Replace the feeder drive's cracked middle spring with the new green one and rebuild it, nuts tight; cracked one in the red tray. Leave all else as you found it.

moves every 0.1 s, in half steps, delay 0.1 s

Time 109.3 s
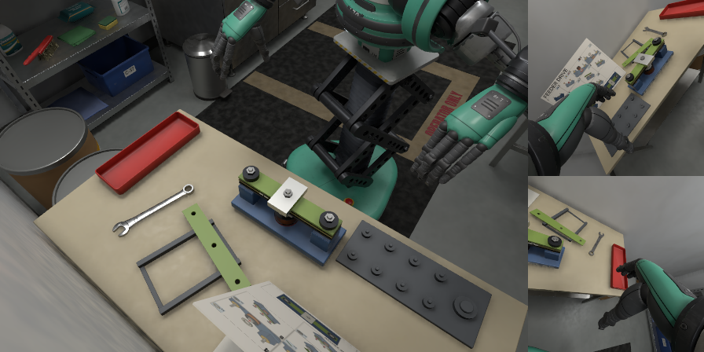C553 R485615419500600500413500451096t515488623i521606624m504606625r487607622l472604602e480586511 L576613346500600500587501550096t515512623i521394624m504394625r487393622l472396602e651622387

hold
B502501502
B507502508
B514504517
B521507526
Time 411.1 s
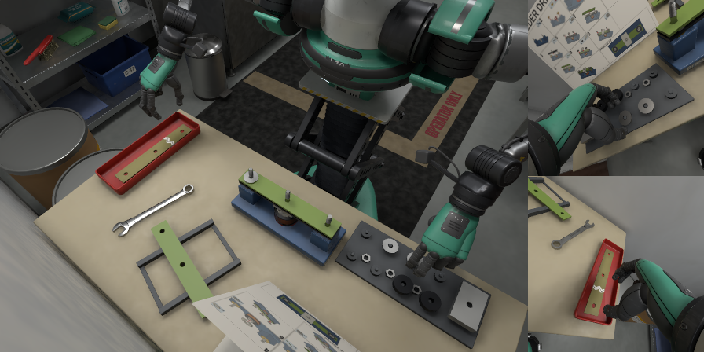C553 R431646419500600500425500434054t514512625i523581625m507582625r490540566l478539559e455604521 L576661321500600500558500581046t515484624i524423625m506423625r490460566l479461559e666602380

hold
hold
L499498498
L499498498
hold
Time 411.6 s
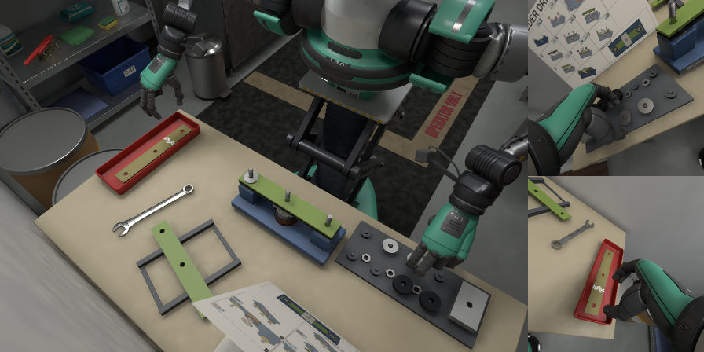C553 R431646419500600500425500434054t514512625i523581625m507582625r490540566l478539559e455604521 L576661321500600500558500581046t515484624i524423625m506423625r490460566l479461559e666602380

hold
L499516498
L499530498
L499534498
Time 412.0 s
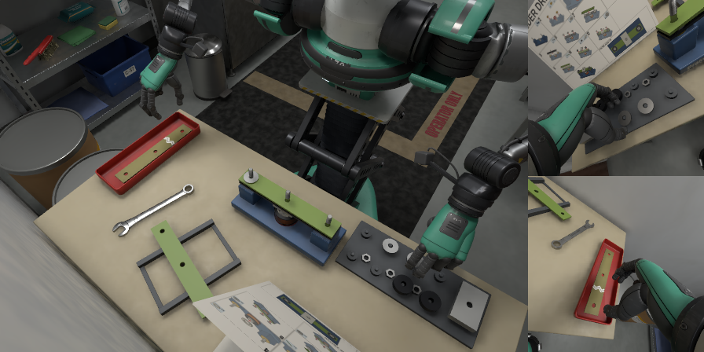C553 R431646419500600500425500434054t514512625i523581625m507582625r490540566l478539559e455604521 L576663321500600500558500581046t515484624i524423625m506423625r490460566l479461559e666602380

L500528500
L500518500
hold
L500500500
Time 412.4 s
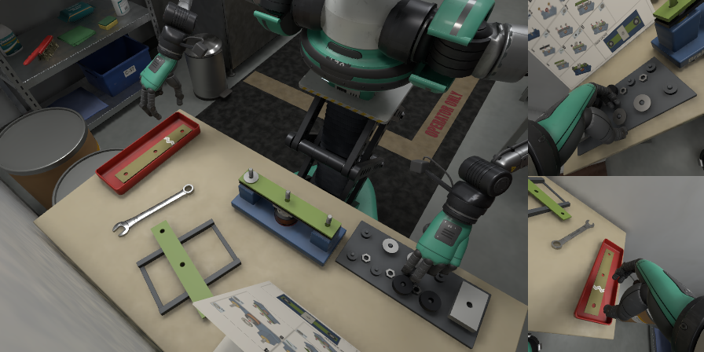C553 R431646419500600500425500434054t514512625i523581625m507582625r490540566l478539559e455604521 L576668321500600500558500581046t515484624i524423625m506423625r490460566l479461559e665601378

Lm501499501
Lt500497500i500503500m501502501
Lt500495500i500505500m500504500
Lt500495500i500505500m500505500
Lt500495500i500505500m500506500
Lt500496500i500505500m500505500
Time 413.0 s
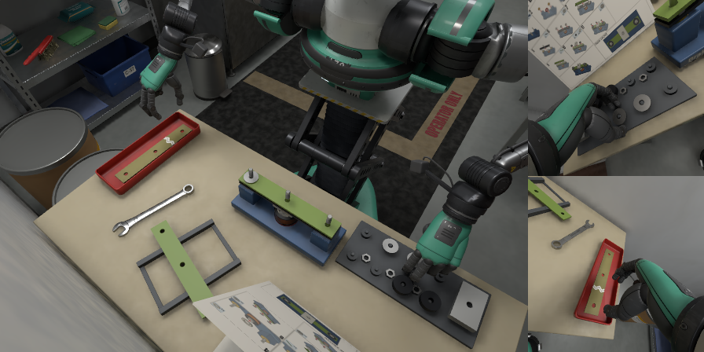C553 R431646419500600500425500434054t514512625i523581625m507582625r490540566l478539559e455604521 L576668321500600500558500581037t515480624i524428625m506428625r490460566l479461559e665601378

Lt500496500i500505500m500505500
Lt500496500i500505500m500505500
Lt500500499i500506500m500505500
Lt500499500i500501500m500501500
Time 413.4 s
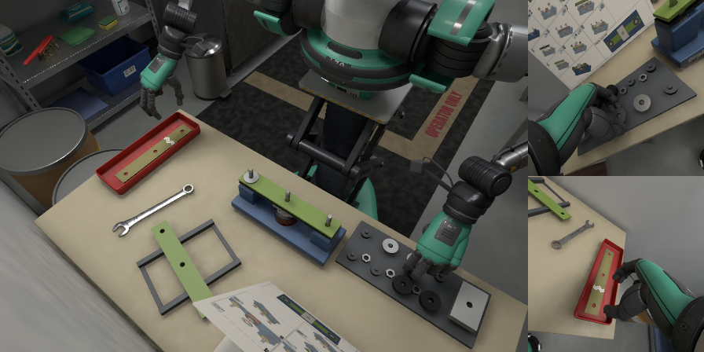C553 R431646419500600500425500434054t514512625i523581625m507582625r490540566l478539559e455604521 L576668321500600500558500581029t515477625i524433626m506433626r490460566l479461559e665601378

Lt501491498i499503499m500503498r500500499
Lt502483496i499504498m500504497r500500497l501499498
Lt502480495i499508498m500507497
L500496500t501483496i499508498r500500497l501499497
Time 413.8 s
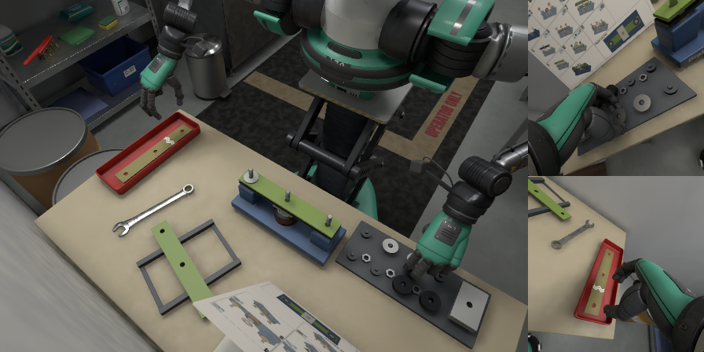C553 R431646419500600500425500434054t514512625i523581625m507582625r490540566l478539559e455604521 L576668321500600500558500581026t515475624i524434625m506434625r490460564l479461558e665601378

L500484500i499509498m499508498r500500497
L496470500l500500498
L479458508r500500497l500500498
L459450513e486508471
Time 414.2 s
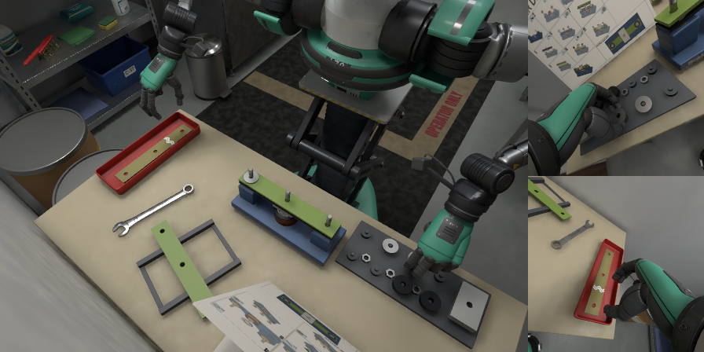C553 R431646419500600500425500434054t514512625i523581625m507582625r490540566l478539559e455604521 L576664321500600500558500581025t515474624i524434625m506434625r490460561l479460555e665601378

L440438513m500508497r500499497l500499498
L426430513500502500500
L421424515r500499498l500499498
L420424522
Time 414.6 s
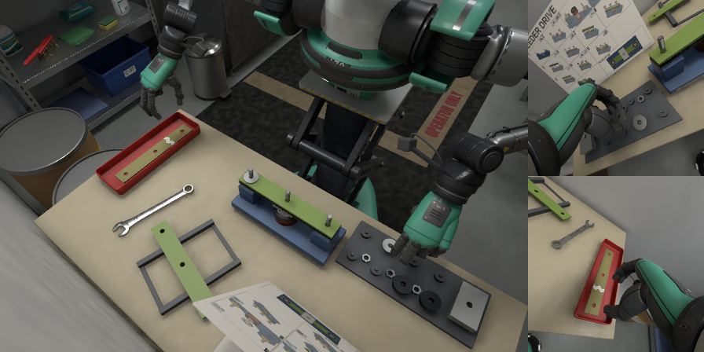C553 R431646419500600500425500434054t514512625i523581625m507582625r490540566l478539559e455604521 L563651324500600500559500581025t515475624i524434625m506434625r490459558l478459553e658601365

L423426534r500499498l500499498
L422434541500502500500
L414454543
L402474540
